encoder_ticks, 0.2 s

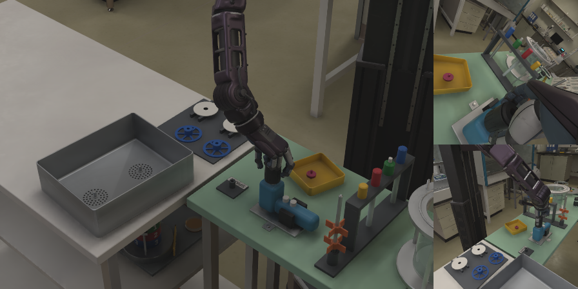R joints 69 45 -122 66 -26 38 71, 455 -231 126, 1 -1 -100, 9 100 -1, 44, tips 13 11 104, 20 67 105, 5 68 105, -9 34 55, -18 33 50. Torso joints 884. Base. Camera 1679 63 1164, -75 -26 -61, -32 95 -1
2838,2564,660,2798,1748,2480,2860,44,13,11,104,20,67,105,5,68,105,-9,34,55,-18,33,50,884,0,0,2048

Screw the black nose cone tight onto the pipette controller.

2819,2451,679,2598,1680,2761,2644,38,13,16,104,20,62,105,6,64,105,-9,34,55,-17,33,50,884,0,0,2048
